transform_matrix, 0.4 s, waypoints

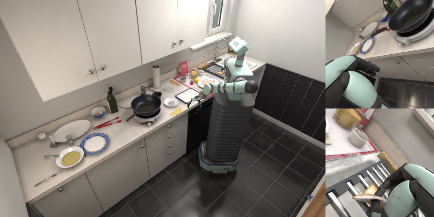R -73 -720 62, 21 -14 -97, 78 -57 25, 0, tips 16 27 90, 17 36 89, 6 38 52. L 394 361 333, 0 0 -100, -100 0 0, 81, tips 13 10 103, 18 -89 104, 3 -89 105. Base. Camera 561 1630 1322, 6 -78 -62, -100 -4 -3
right matrix: 0.585 0.784 0.207 -0.073 0.811 -0.569 -0.137 -0.720 0.010 0.248 -0.969 0.062; gripper: 0.000; thumb: 0.016 0.027 0.090; index: 0.017 0.036 0.089; middle: 0.006 0.038 0.052
left matrix: 0.002 -1.000 0.000 0.394 -1.000 -0.002 0.001 0.361 -0.001 0.000 -1.000 0.333; gripper: 0.081; thumb: 0.013 0.010 0.103; index: 0.018 -0.089 0.104; middle: 0.003 -0.089 0.105
base: 0.000 0.000 0.000

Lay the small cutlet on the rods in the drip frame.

right matrix: 0.544 0.828 0.134 -0.092 0.839 -0.537 -0.085 -0.700 0.002 0.158 -0.987 0.036; thumb: 0.016 0.036 0.085; index: 0.019 0.028 0.083
left matrix: 0.002 -1.000 0.000 0.394 -1.000 -0.002 0.002 0.361 -0.002 0.000 -1.000 0.333
